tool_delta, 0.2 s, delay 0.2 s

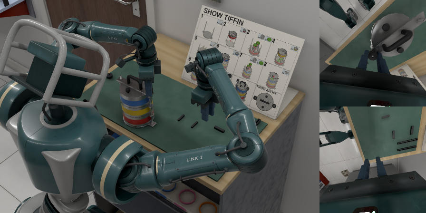R 93 979 1016, 0 100 0, 63 0 77, 20. L -93 1000 1169, 0 100 0, 2 0 100, 25. Base. Camera 1177, -4 68 73, 100 6 0

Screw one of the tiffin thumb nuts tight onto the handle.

R500500500 L500500500499499494515 B500500500
